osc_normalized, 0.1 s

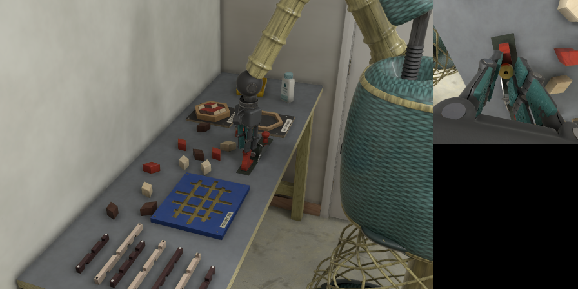R 531 -6 103, 0 0 -100, 91 -42 0, 21. Base. Camera -29 1342 957, 39 -77 -51, -90 -45 -1

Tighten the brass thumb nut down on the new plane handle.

[-0.001, 0.002, -0.001, -0.001, 0.000, 0.324, 0.37, 0.000, 0.000, 0.000]
